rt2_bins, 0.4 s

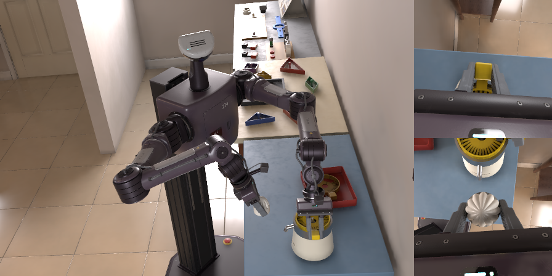R 440 -177 219, 29 31 -91, 72 -69 0, 53. L 616 -127 144, 24 -33 -91, -81 -59 0, 25. Base. Camera 1225 -1192 1348, -59 60 -54, 76 64 -11

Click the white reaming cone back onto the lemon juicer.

0 128 128 128 128 128 128 156 128 127 121 128 128 128 139 128 128 128
